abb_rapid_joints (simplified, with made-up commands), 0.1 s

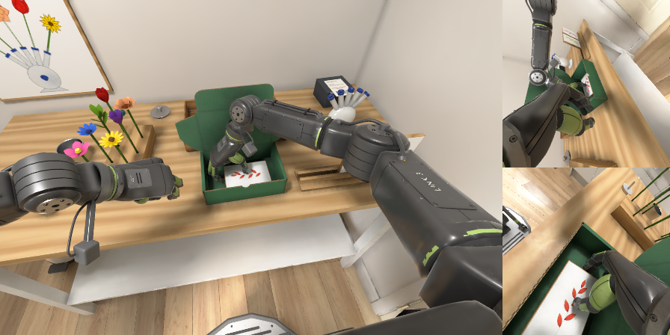R joints 71 16 -82 61 89 -69 -48, 542 -49 826, -1 -26 -96, 2 96 -26, 60, tips 15 9 124, 23 83 125, 7 84 125, -10 40 64, -21 40 58. L joints 80 59 -89 130 63 -47 -12, 418 118 951, 43 6 -90, -14 99 0, 10, tips 15 -34 125, 24 -60 126, 6 -59 125, -10 -40 66, -21 -39 60. Torso joints 420. Base. Camera 99 -14 1385, 63 -13 -77, -20 -98 0
T_ROB_R: MoveAbsJ [71.2,16.4,-81.8,61.4,89.0,-68.6,-48.2], v10, fine, tool0;
T_ROB_R: g_MoveTo 60.0;
T_ROB_R: Set_thumb [14.8,8.8,124.3];
T_ROB_R: Set_index [23.4,83.4,124.9];
T_ROB_R: Set_middle [6.8,84.2,124.7];
T_ROB_R: Set_ring [-9.7,40.3,64.4];
T_ROB_R: Set_little [-21.4,40.0,58.5];
T_ROB_L: MoveAbsJ [80.2,59.1,-88.7,130.1,63.4,-47.0,-11.9], v10, fine, tool0;
T_ROB_L: g_MoveTo 10.3;
T_ROB_L: Set_thumb [15.1,-34.0,124.7];
T_ROB_L: Set_index [23.8,-59.5,125.5];
T_ROB_L: Set_middle [6.1,-59.1,125.2];
T_ROB_L: Set_ring [-9.7,-40.1,65.9];
T_ROB_L: Set_little [-20.9,-39.1,59.8];
Set_torso [420.1];
Set_base [0.0,0.0,0.0];

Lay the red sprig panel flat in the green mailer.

T_ROB_R: MoveAbsJ [70.8,16.6,-81.8,61.3,89.0,-68.3,-48.8], v30, fine, tool0;
T_ROB_R: g_MoveTo 60.9;
T_ROB_R: Set_thumb [14.9,8.9,124.3];
T_ROB_R: Set_index [23.2,84.7,124.9];
T_ROB_R: Set_middle [6.9,84.5,124.7];
T_ROB_R: Set_ring [-9.7,40.4,65.8];
T_ROB_R: Set_little [-21.5,39.0,59.2];
T_ROB_L: MoveAbsJ [80.2,59.0,-88.7,130.0,63.5,-46.9,-12.1], v10, fine, tool0;
T_ROB_L: g_MoveTo 10.5;
T_ROB_L: Set_index [24.0,-59.1,124.8];
T_ROB_L: Set_middle [6.8,-59.7,125.7];
T_ROB_L: Set_ring [-9.7,-40.7,66.4];
T_ROB_L: Set_little [-20.7,-39.1,60.0];
Set_base [0.0,-0.1,0.0];
